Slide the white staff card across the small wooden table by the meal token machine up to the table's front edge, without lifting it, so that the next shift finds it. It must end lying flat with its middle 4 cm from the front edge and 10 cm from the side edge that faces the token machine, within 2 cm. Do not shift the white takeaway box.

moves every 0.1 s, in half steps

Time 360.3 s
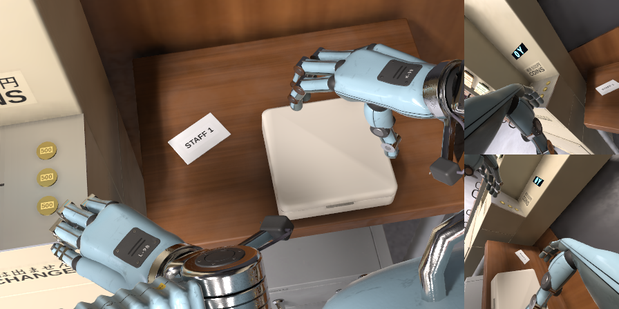C561 R528688366500600500419500559108t516523626i525655627m507655627r489656622l472656603e630639319 L465684321500600500581500441108t516477626i525345627m506345627r489344622l472344603e437615257

hold
Rt507504501i500504499m500501500
Rt536527500i501518492m500513499r500505499
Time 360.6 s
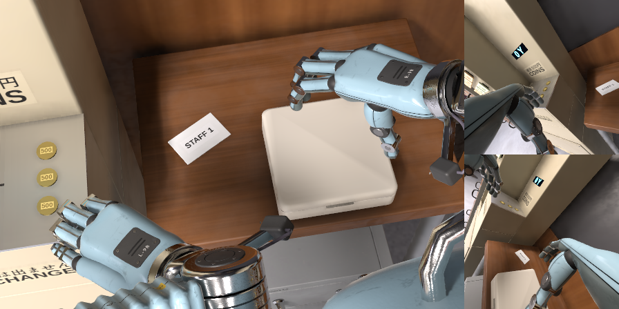C561 R528688366500600500419500559108t516523626i525655627m507655627r489656622l472656603e630639319 L465684321500600500581500441108t516477626i525345627m506345627r489344622l472344603e437615257

Rt559558483i502532480m499537490r498520493l496505495
Rt553582457i503538468m498545482r495533484l491510489
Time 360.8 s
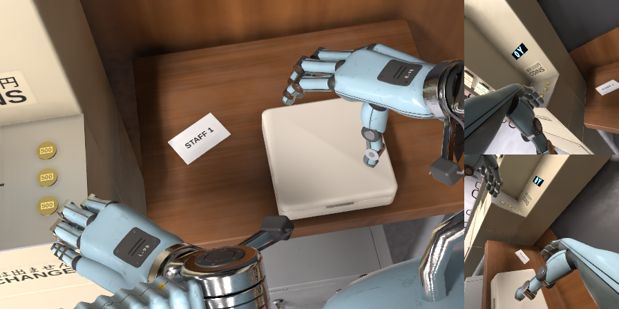C561 R528688367500600500419500559108t553549626i526674619m506672626r488664621l471657602e630639319 L465684321500600500581500441108t516477626i525345627m506345627r489344622l472344603e437615257

Rt514586439i503529469m498544468r493537476l486517478
Rt484562450i502516480m499525476r494528475l487516477
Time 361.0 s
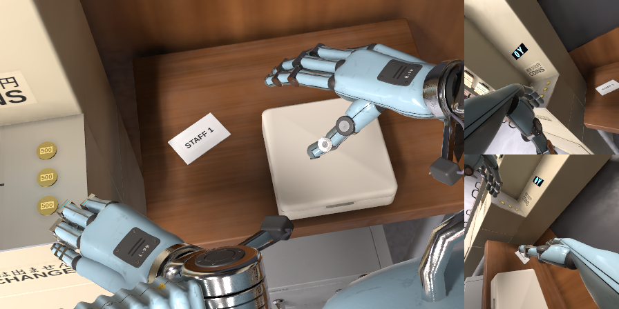C561 R528688367500600500419500559078t585607587i528698596m505705608r484690607l464664595e630639319 L465684321500600500581500441108t516477626i525345627m506345627r489344622l472344603e437615257

Rt478531475m500509488r497511487l492508489
Rt485510494i501500501m500499501r499504493l497503496
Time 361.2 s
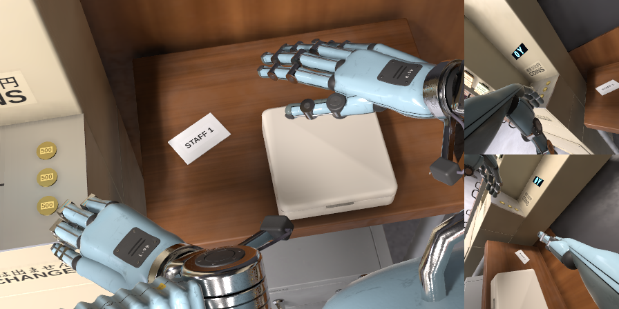C561 R528688367500600500419500559057t566636563i529704588m505715596r481703593l457672584e630639319 L465684321500600500581500441108t516477626i525345627m506345627r489344622l472344603e437615257

Rt495498508i502490515m500463532r500490512l499499501
Rt490492516i503482523m500392536r504432540l504469525
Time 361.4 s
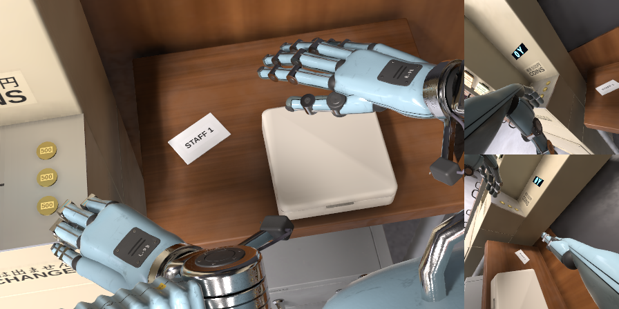C561 R528688367500600500419500559049t561637564i530701593m505706607r481701595l457671585e630639319 L465684321500600500581500441108t516477626i525345627m506345627r489344622l472344603e437615257

Rt483486519i502469532m501358484r508372515l515414523
Rt477486515i501475523m501394440r509375458l521393480
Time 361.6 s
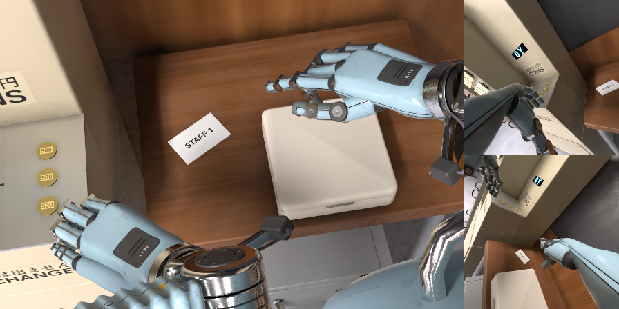C561 R528688367500600500419500559000t553630578i532685612m505604630r486629632l465633613e630638319 L465684321500600500581500441108t516477626i525345627m506345627r489344622l472344603e437615257

Rm501458441r504429432l513425448
Rt490495502i500493506l509473455
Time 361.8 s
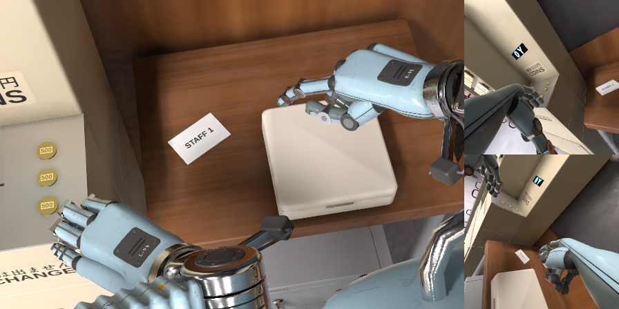C561 R528688367500600500419500559000t539622585i532670624m506563577r490559578l476560579e630638319 L465684321500600500581500441108t516477626i525345627m506345627r489344622l472344603e437615257

Rt496497501m500500492l504497483
Rl501500496
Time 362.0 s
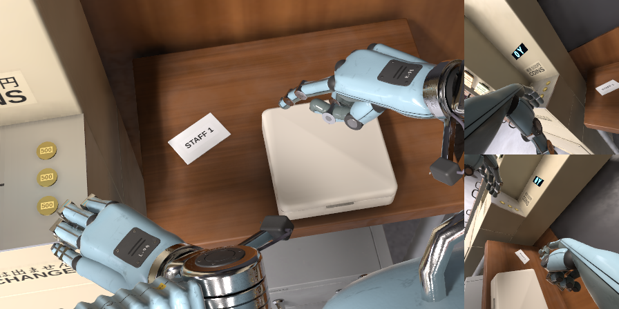C561 R528688367500600500419500559000t536621585i532669626m506562572r490558565l478557563e630638319 L465684321500600500581500441108t516477626i525345627m506345627r489344622l472344603e437615257

R485508507498500496500i500499500m500500498r500500498l501500497
R463520517497500492500
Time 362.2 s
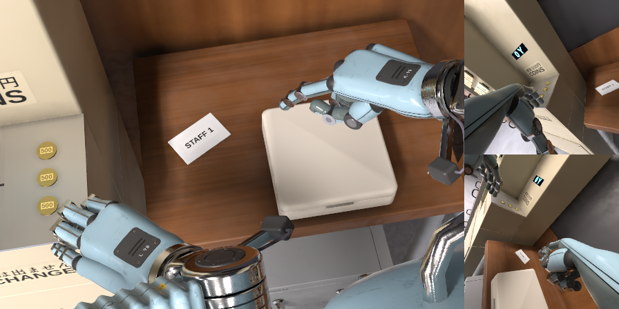C561 R527689367501600499419501559000t535619586i532667627m506563569r491558564l478557561e629639321 L466684321500600500581500441108t516477626i525345627m506345627r489344622l472344603e437615257

R438534530493498485500l501500497
R421546538491498479500
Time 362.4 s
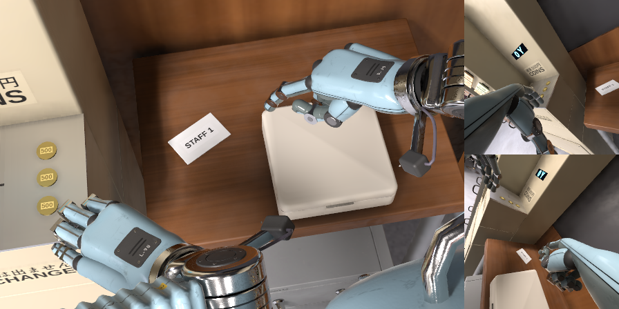C561 R521693370507600497419507558000t535619586i532667627m506563569r491558563l479557559e622641331 L466684321500600500581500441108t516477626i525345627m506345627r489344622l472344603e437615257

R415552544492500477500l501500498
R417554544492500477500l500501498
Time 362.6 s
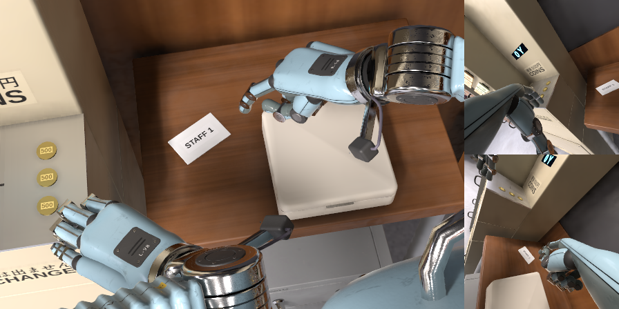C561 R514697374513599494419514557000t535619586i532667627m506563569r491558562l479557558e610643342 L465684321500600500581500442108t516477626i525345627m506345627r489344622l472344603e437615257

R419560540492498477500
R421568536491498479500
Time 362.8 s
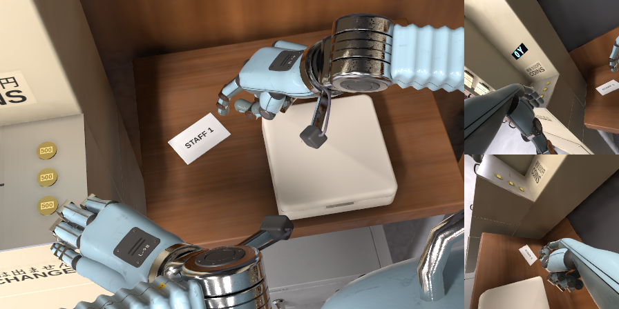C561 R504705379525596490422526556000t535619586i532667627m506563569r491558562l478558557e596647350 L465684321500600500581500442108t516477626i525345627m506345627r489344622l472344603e437615257

R432570529493498479500l501500500
R444570522493498481500
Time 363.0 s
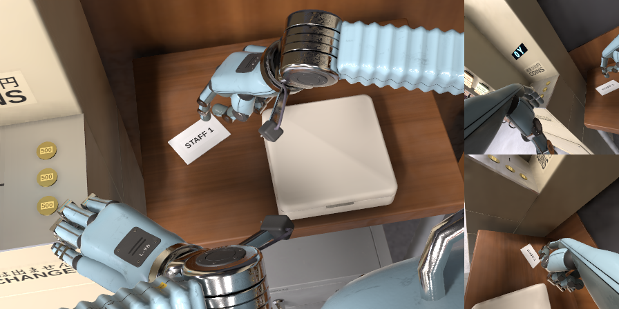C561 R496713383533593487424535555000t535619586i532667627m506563569r491558562l478558557e584653353 L465684321500600500581500441108t516477626i525345627m506345627r489344622l472344603e437615257

R463562513495498488500
R482548505
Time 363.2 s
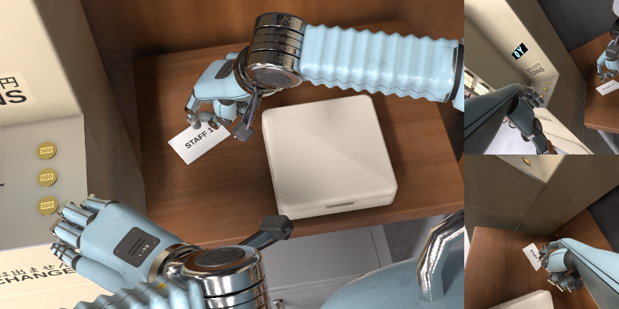C561 R492720385539591484426541553000t535619586i532667627m506563569r491558562l479558557e576656353 L465684321500600500581500442108t516477626i525345627m506345627r489344622l472344603e437615257

R494530500502500500500
hold
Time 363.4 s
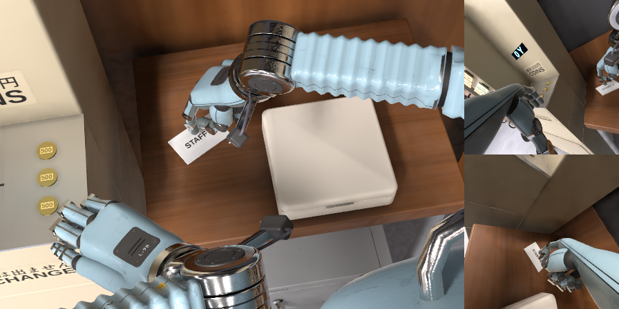C561 R491723385539591485426541553000t535619586i532667627m506563569r491558562l479558557e574658353 L465684321500600500581500441108t516477626i525345627m506345627r489344622l472344603e437615257

hold
hold
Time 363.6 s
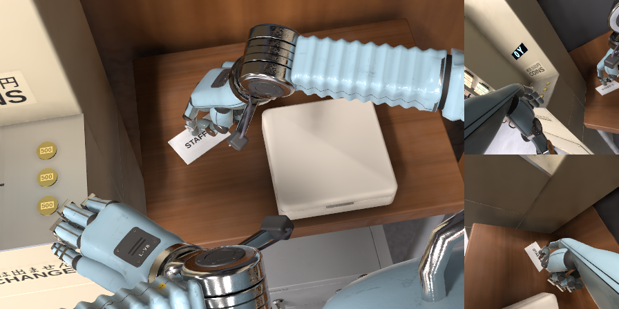C561 R491724385539591485426540554000t535619586i532667627m506563569r491558562l479558557e574658352 L465684321500600500581500441108t516477626i525345627m506345627r489344622l472344603e437615257

hold
R500504500
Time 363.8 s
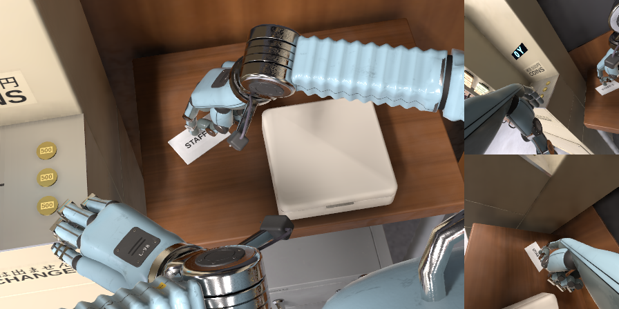C561 R491724385539591485426540554000t535619586i532667627m506563569r491558562l479558557e574658352 L465684321500600500581500441108t516477626i525345627m506345627r489344622l472344603e437615257

R500508500
R500510498
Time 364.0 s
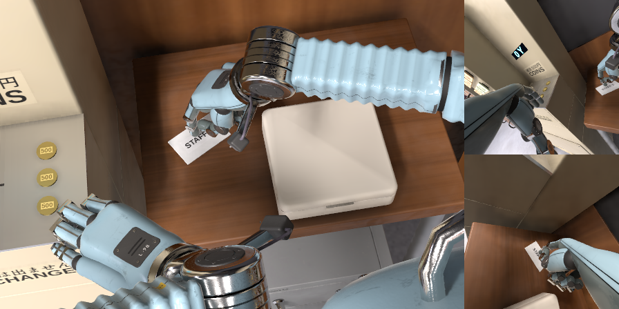C561 R491725385539591485426540554000t535619586i532667627m506563569r491558562l479558557e574658352 L465684321500600500581500441108t516477626i525345627m506345627r489344622l472344603e437615257

R500510498
R500510498
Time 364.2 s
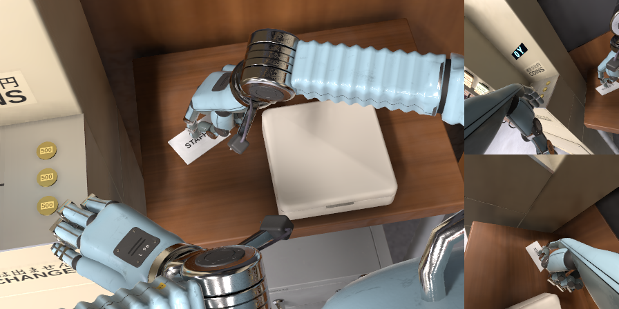C561 R491726385539591485426540554000t535619586i532667627m506563569r491558562l479558557e574659352 L465684321500600500581500441108t516477626i525345627m506345627r489344622l472344603e437615257

R500512498
R500512500
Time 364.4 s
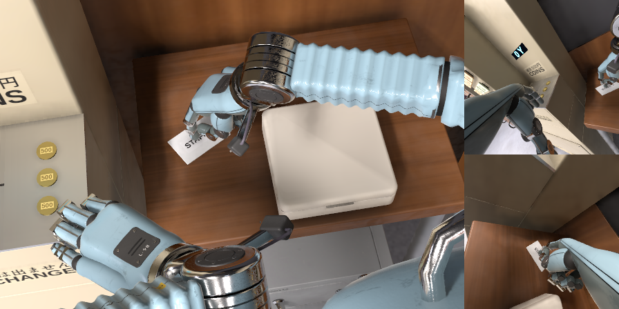C561 R491727385538591485426540554000t535619586i532667627m506563569r491558562l479558557e574660352 L465684321500600500581500441108t516477626i525345627m506345627r489344622l472344603e437615257

R500500500
R502498498
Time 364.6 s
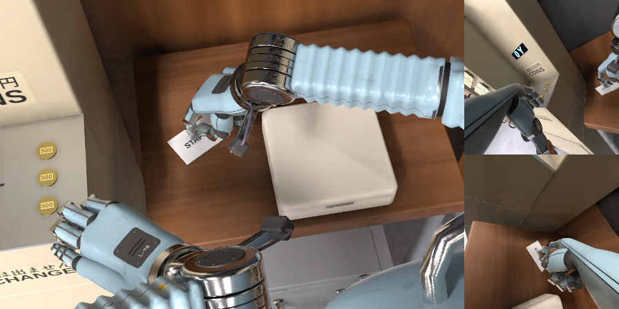C561 R491727385538591485426540554000t535619586i532667627m506563569r491558562l479558557e574660351 L465684321500600500581500441108t516477626i525345627m506345627r489344622l472344603e437615257

Ri500499501
hold
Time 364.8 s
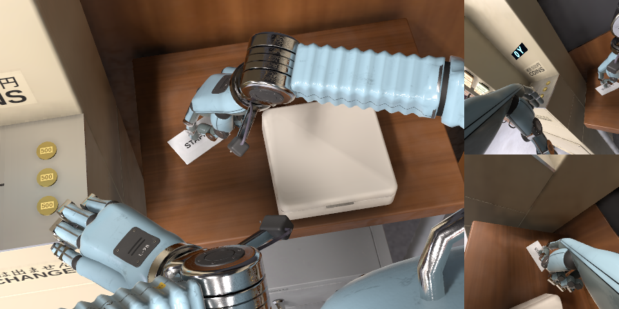C561 R491727385538591485426540554000t535619586i532667627m506563569r491558562l479558557e574660352 L465684321500600500581500441108t516477626i525345627m506345627r489344622l472344603e437615257

hold
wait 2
R502500496
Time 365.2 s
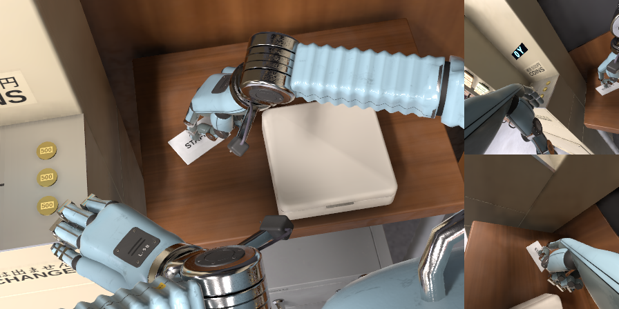C561 R491727385538591485426540554000t535619586i532667627m506563569r491558562l479558557e574660352 L465684321500600500581500441108t516477626i525345627m506345627r489344622l472344603e437615257

R505502482
R509504463498496498500
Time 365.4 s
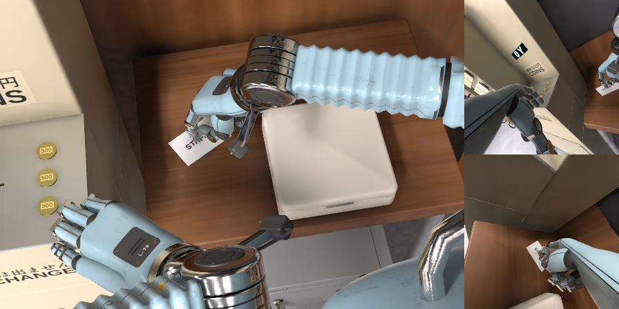C561 R492727383538591485426540554000t535619586i532667627m506563569r491558562l479558557e575660351 L465684321500600500581500441108t516477626i525345627m506345627r489344622l472344603e437615257

R515504437498494498500
R518506417498494498500
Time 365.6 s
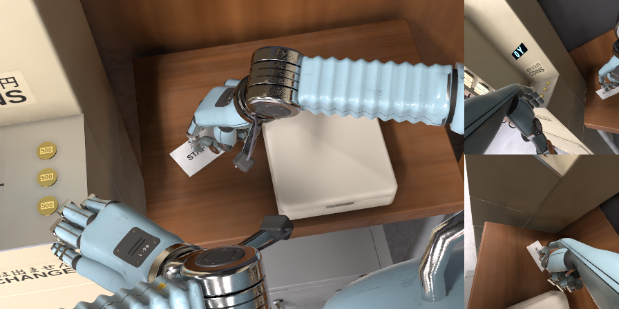C561 R493727377539591486425540552000t535619586i531668627m506563569r491558562l479558557e578660350 L465684321500600500581500441108t516477626i525345627m506345627r489344622l472344603e437615257

R521504409498494498500
R521504409498492498500i500498501
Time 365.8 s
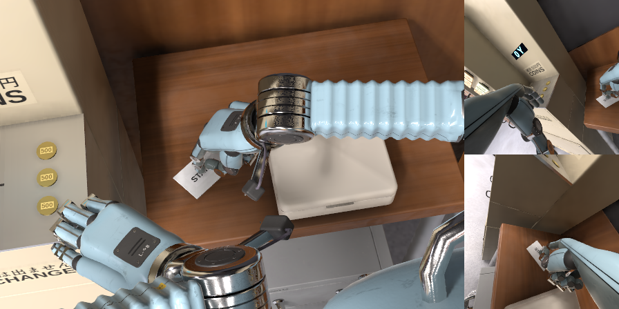C561 R495727368539591487424540551000t535619586i532668627m506563569r491558562l479558557e581662348 L466684321500600500581500441108t516477626i525345627m506345627r489344622l472344603e437615257

R518504419
R515504431496494496500
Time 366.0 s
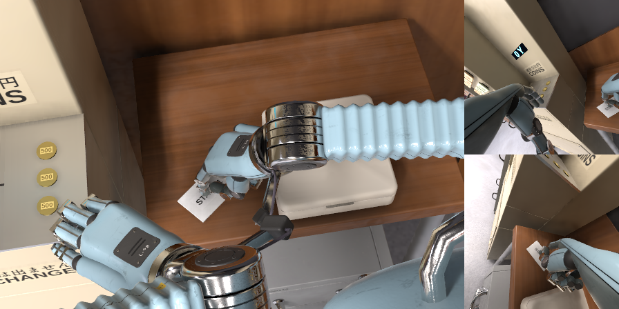C561 R497727359539592488422539549000t535619586i531667627m506563569r491558562l479558557e584663346 L466684321500600500581500441108t516477626i525345627m506345627r489344622l472344603e437615257

R512504449
R509506465i501498501
